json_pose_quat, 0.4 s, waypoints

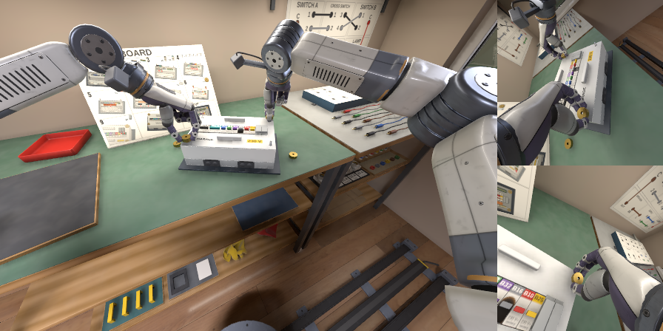R 660 -92 97, -1 -1 -100, 99 -15 -1, 18, tips 16 30 125, 24 63 125, 6 63 125, -9 40 62, -21 39 56. L 534 155 98, -1 1 -100, -47 88 1, 18, tips 14 -30 125, 24 -62 126, 6 -63 126, -10 -40 63, -21 -39 57. Base. Head -2 41. Camera 134 -3 336, 75 -3 -66, -4 -100 0
{"right": {"position": [0.660, -0.092, 0.097], "rotation": [0.001, 0.758, 0.653, -0.007], "gripper": 0.018, "thumb": [0.016, 0.030, 0.125], "index": [0.024, 0.063, 0.125], "middle": [0.006, 0.063, 0.125], "ring": [-0.009, 0.040, 0.062], "little": [-0.021, 0.039, 0.056]}, "left": {"position": [0.534, 0.155, 0.098], "rotation": [0.003, 0.243, -0.970, -0.004], "gripper": 0.018, "thumb": [0.014, -0.030, 0.125], "index": [0.024, -0.062, 0.126], "middle": [0.006, -0.063, 0.126], "ring": [-0.010, -0.040, 0.063], "little": [-0.021, -0.039, 0.057]}, "base": [0.000, 0.000, 0.000], "head": [-0.036, 0.720]}

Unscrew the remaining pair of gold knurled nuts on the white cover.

{"right": {"position": [0.661, -0.093, 0.100], "rotation": [-0.001, 0.426, 0.905, -0.004], "gripper": 0.003, "thumb": [0.016, 0.047, 0.120], "index": [0.023, 0.055, 0.123], "middle": [0.006, 0.057, 0.123], "ring": [-0.010, 0.040, 0.057], "little": [-0.021, 0.040, 0.053]}, "left": {"position": [0.534, 0.155, 0.100], "rotation": [0.001, 0.618, -0.786, -0.003], "gripper": 0.003, "thumb": [0.016, -0.048, 0.120], "index": [0.023, -0.053, 0.123], "middle": [0.006, -0.054, 0.122], "ring": [-0.009, -0.040, 0.058], "little": [-0.021, -0.039, 0.053]}}
